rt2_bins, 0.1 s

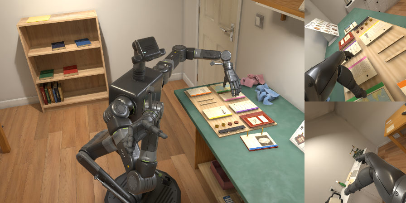R 380 -479 391, 78 -62 4, -62 -78 0, 96, tips 15 -12 123, 21 106 124, 4 106 125, -13 107 122, -28 104 102. L 386 536 55, 1 -2 -100, -67 74 -2, 96, tips 15 20 119, 21 -113 120, 4 -114 121, -13 -115 117, -28 -111 97. Base. Camera 758 -1066 955, -44 74 -51, 88 48 -6

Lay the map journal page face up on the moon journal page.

0 128 128 128 128 128 128 0 128 128 128 128 128 128 128 128 128 128 128 128 128 128 128 117 144 126 129 128 129 0 128 128 128 128 128 128 128 128 128 128 128 128 128 128 128 128 128 128
